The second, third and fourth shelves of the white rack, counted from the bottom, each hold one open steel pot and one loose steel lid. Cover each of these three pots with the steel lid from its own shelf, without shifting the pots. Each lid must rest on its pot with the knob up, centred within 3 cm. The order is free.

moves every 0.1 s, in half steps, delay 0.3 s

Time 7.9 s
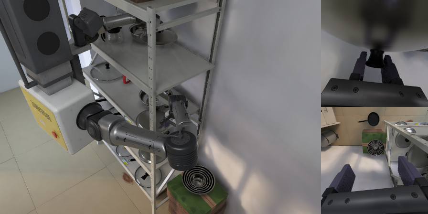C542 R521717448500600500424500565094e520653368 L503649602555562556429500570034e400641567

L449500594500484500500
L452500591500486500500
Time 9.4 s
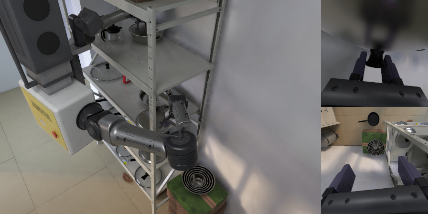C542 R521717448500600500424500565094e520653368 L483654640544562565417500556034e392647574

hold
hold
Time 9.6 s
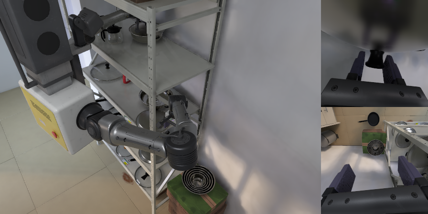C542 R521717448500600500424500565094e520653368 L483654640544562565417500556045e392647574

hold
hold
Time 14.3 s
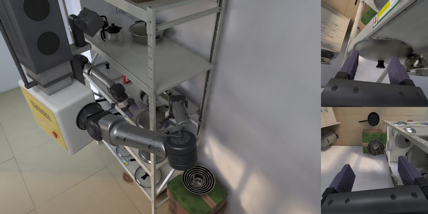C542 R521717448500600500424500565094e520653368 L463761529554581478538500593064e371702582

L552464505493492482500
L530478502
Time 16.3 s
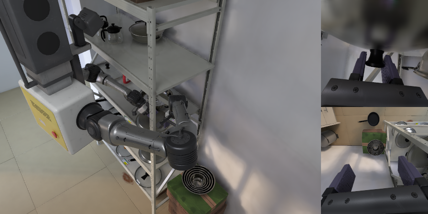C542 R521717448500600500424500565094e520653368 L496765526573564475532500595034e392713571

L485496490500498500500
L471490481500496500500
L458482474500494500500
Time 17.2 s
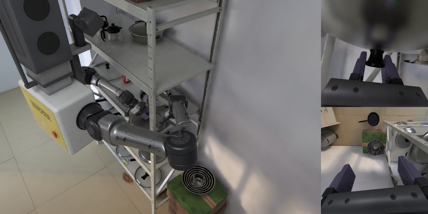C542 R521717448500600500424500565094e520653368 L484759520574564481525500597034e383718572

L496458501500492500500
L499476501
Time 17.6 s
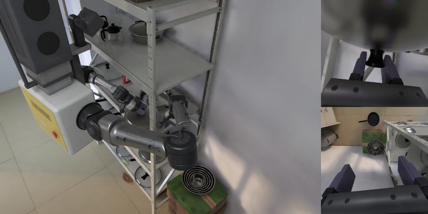C542 R521717448500600500424500565094e520653368 L480747518575565488516500599034e380717574

hold
L507502518500494500500
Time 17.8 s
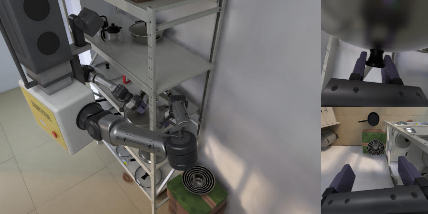C542 R521717448500600500424500565094e520653368 L479745518576565489515500599034e380716574

L515502541500488500500
L525502568500482500500
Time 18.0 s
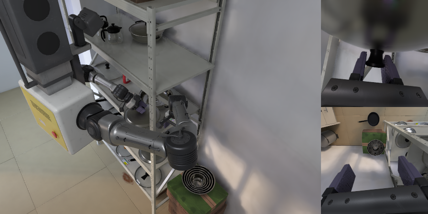C542 R521717448500600500424500565094e520653368 L480744518576564489515500599034e380716574

L532500587500478500500
L537500601500474500500
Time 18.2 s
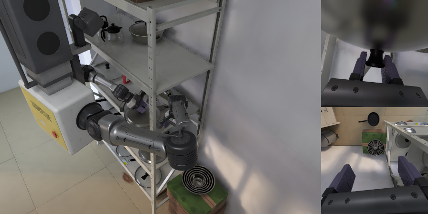C542 R521717448500600500424500565094e520653368 L480745521576565491512500599034e380716574

L538502608500472500500
L537502609500470500500
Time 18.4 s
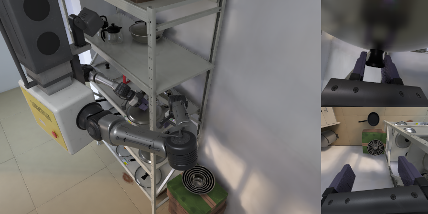C542 R521717448500600500424500565094e520653368 L483745529576565496505500600034e380715575

L537502609500470500500
L538500608501470499500
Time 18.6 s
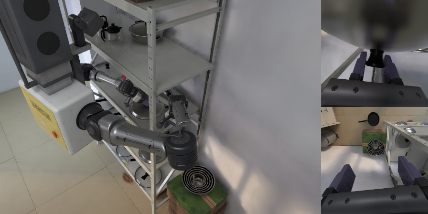C542 R521717448500600500424500565094e520653368 L487745540576565503495500600034e379714575

L537500606501472499500
L533502597500476500500
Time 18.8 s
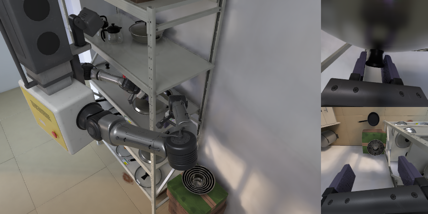C542 R521717448500600500424500565094e520653368 L491746552575565512484500599034e380713576

L529504584500480500500
L521510555
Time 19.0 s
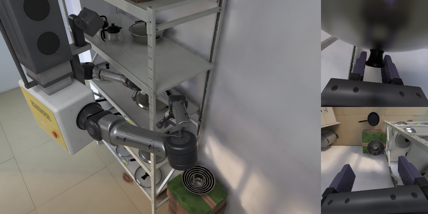C542 R521717448500600500424500565094e520653368 L496746563574564520474500597034e382712575

L510518527500496500500
L503522509
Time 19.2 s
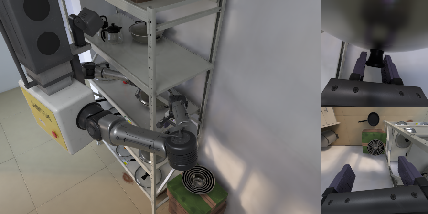C542 R521717448500600500424500565094e520653368 L499746573572565526466500594034e384711575

L501518501
L500510500
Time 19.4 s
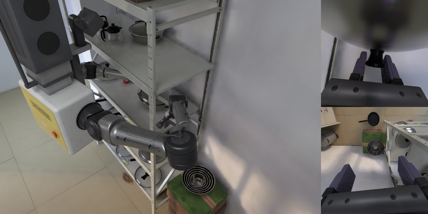C542 R521717448500600500424500565094e520653368 L501748579571564528463500593034e387710574

hold
hold
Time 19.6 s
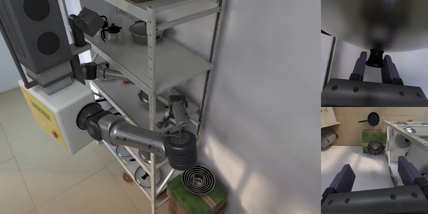C542 R521717448500600500424500565094e520653368 L501750579571565528463500593034e387711574

L500504500500500500530
hold
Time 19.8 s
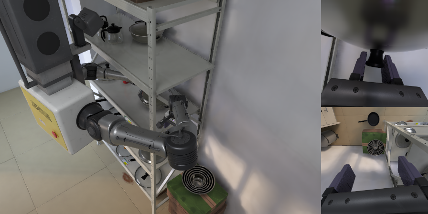C542 R521717448500600500424500565094e520653368 L501750579571564528463500593034e387712573

hold
hold
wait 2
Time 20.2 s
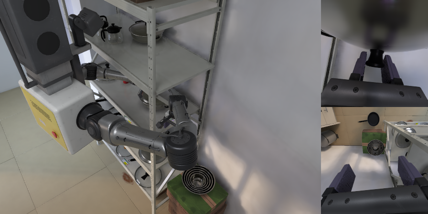C542 R521717448500600500424500565094e520653368 L501750579571564529463500593034e387712573

hold
hold
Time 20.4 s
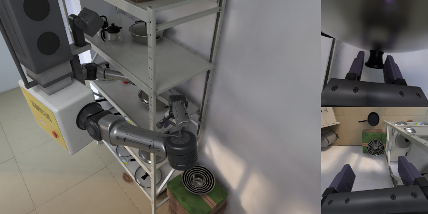C542 R521717448500600500424500565094e520653368 L501751579571565529463500593048e387712573

L497498497
L483492491
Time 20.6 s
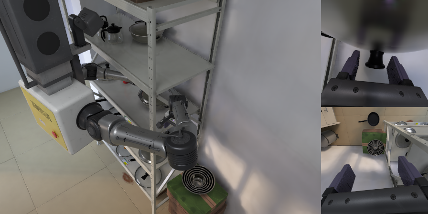C542 R521717448500600500424500565094e520653368 L501751579571564529463500593064e387712573

L465486481499502501500
L441486463497506506500
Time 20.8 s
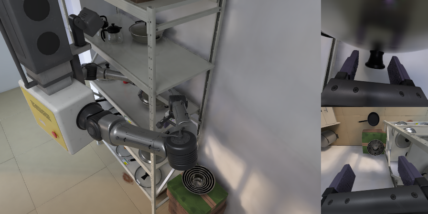C542 R521717448500600500424500565094e520653368 L501751579571564528463500593064e387712573

L424492448496510510500
L416504437496514513500e439500518
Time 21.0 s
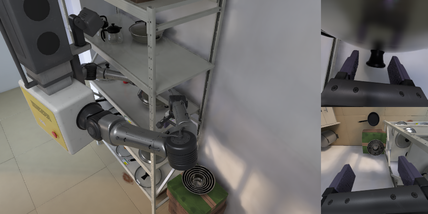C542 R521717448500600500424500565094e520653368 L500750578571564528463500593064e386712574

L416512431496516516500e443502513
L417518427496518518500
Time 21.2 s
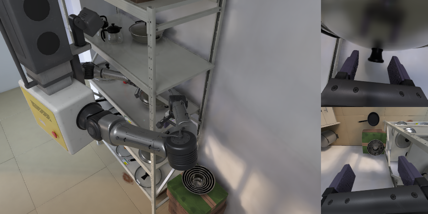C542 R521717448500600500424500565094e520653368 L494748575570566527465500594064e381711576

L419522428496520518500
L419526426494520520500
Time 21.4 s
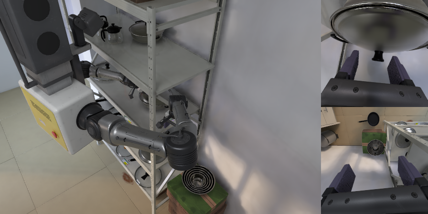C542 R521717448500600500424500565094e520653368 L485748568569569522469500595064e374711578

L419530423496520521500
L423530424497522523500
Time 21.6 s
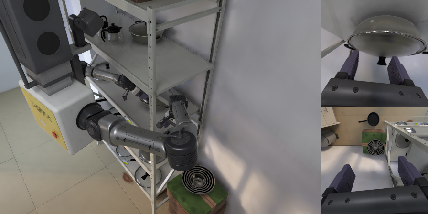C542 R521717448500600500424500565094e520653368 L476750561565574517475500597064e369711579

L425534423497522523500
L425534423498522521500
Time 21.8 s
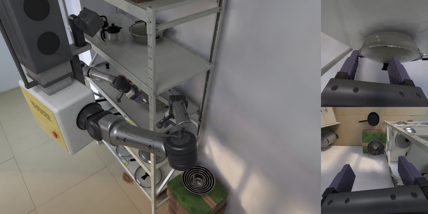C542 R521717448500600500424500565094e520653368 L467753553561578511482500598064e364711580

L423536421500522523500
L427536426501522524500
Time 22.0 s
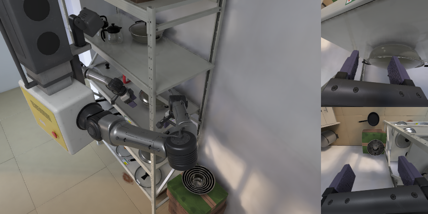C542 R521717448500600500424500565094e520653368 L459756545556583506490500599064e361711580

L434534430500522523500
L448526444500518517500
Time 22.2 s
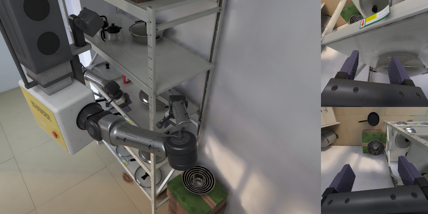C542 R521717448500600500424500565094e520653368 L451759537550587501498500600064e360712580

L464518463501512513500
L482508481
